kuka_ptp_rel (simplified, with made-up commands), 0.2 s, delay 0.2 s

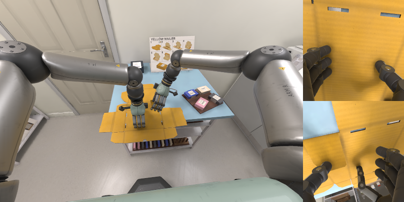R joints 103 28 -113 83 -59 38 -25, 559 -73 58, -22 43 -88, -97 0 25, 79, tips 0 -49 145, 23 47 147, 0 48 147, -23 48 147. L joints 107 13 -113 101 -68 13 -2, 485 28 20, -1 0 -100, 100 1 -1, 79, tips 0 49 145, 23 -48 147, 0 -48 146, -23 -48 146. Torso joints 684. Base. Head -6 47. Camera 133 -9 551, 68 -7 -73, -10 -99 0

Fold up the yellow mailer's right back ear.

R: PTP_REL {A1 -0.31, A2 -0.69, A3 -0.19, A4 -0.58, A5 0.02, A6 -0.21, A7 -0.01}
R: GRIP(78.7)
L: PTP_REL {A1 -0.03, A2 0.06, A3 -0.04, A4 -0.11, A5 0.03, A6 0.07, A7 -0.15}
L: GRIP(81.5)
L: SET_middle({middle_x 0.0, middle_y -0.9, middle_z -0.3})
